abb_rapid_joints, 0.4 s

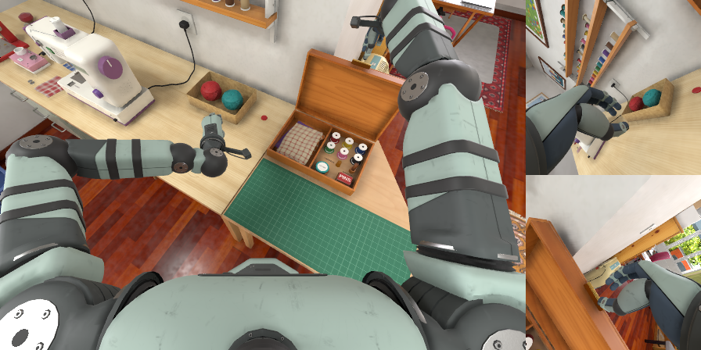R joints 108 9 18 24 32 -39 -23, 748 -314 1076, 4 -1 -100, 96 -28 4, 22, tips 13 22 104, 20 57 105, 6 57 106, -9 34 56. L joints 84 40 68 117 7 84 -59, 563 136 945, 57 5 -82, -80 -20 -57, 22, tips 13 -22 104, 20 -57 105, 5 -57 105, -8 -34 56. Torso joints 758. Base. Head 0 62. Camera 120 0 1471, 46 0 -89, 0 -100 0
T_ROB_R: MoveAbsJ [108.4,8.5,18.1,23.7,31.6,-38.7,-23.4], vmax, fine, tool0;
T_ROB_R: g_MoveTo 22.4;
T_ROB_R: Set_thumb [12.6,21.9,104.4];
T_ROB_R: Set_index [20.1,56.9,105.1];
T_ROB_R: Set_middle [5.6,56.8,105.6];
T_ROB_R: Set_ring [-8.8,33.9,55.6];
T_ROB_L: MoveAbsJ [83.8,39.8,68.3,116.7,6.8,84.5,-59.0], vmax, fine, tool0;
T_ROB_L: g_MoveTo 21.8;
T_ROB_L: Set_thumb [12.5,-22.2,104.3];
T_ROB_L: Set_index [20.1,-56.7,105.0];
T_ROB_L: Set_middle [5.0,-56.6,105.5];
T_ROB_L: Set_ring [-8.3,-33.7,55.7];
Set_torso [757.6];
Set_base [0.0,0.0,0.0];
Set_head [-0.1,62.1];

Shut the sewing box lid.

T_ROB_R: MoveAbsJ [107.4,9.1,19.1,24.7,31.3,-37.3,-23.4], vmax, fine, tool0;
T_ROB_R: g_MoveTo 17.0;
T_ROB_R: Set_thumb [12.6,23.8,104.4];
T_ROB_R: Set_index [20.1,54.9,105.1];
T_ROB_R: Set_middle [5.6,53.8,105.6];
T_ROB_R: Set_ring [-7.8,33.9,55.6];
T_ROB_L: g_MoveTo 22.0;
T_ROB_L: Set_thumb [12.8,-22.6,104.5];
T_ROB_L: Set_index [20.0,-56.0,105.3];
T_ROB_L: Set_middle [5.0,-56.8,105.5];
T_ROB_L: Set_ring [-8.3,-34.2,56.0];
Set_base [-0.1,0.0,0.0];
